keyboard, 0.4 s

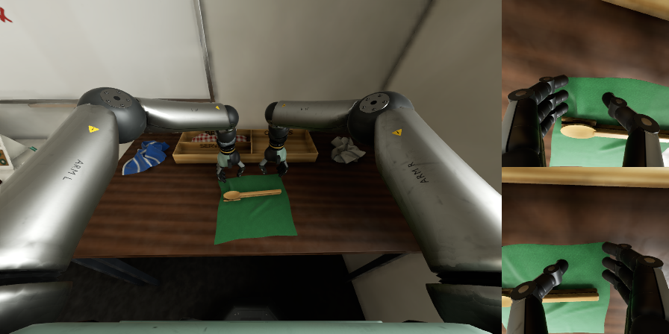R 100 571 523, -1 100 -1, 99 1 12, 48, tips 0 -34 145, 23 32 147, 0 32 146, -23 32 147. L -89 573 501, 0 100 0, 99 0 17, 48, tips 0 34 145, 23 -32 147, 0 -32 147, -23 -32 147. Base. Head 0 46. Camera 615, 0 72 69, 100 0 0

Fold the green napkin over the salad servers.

R> a3 f14 w1 L> a4 f14 w2
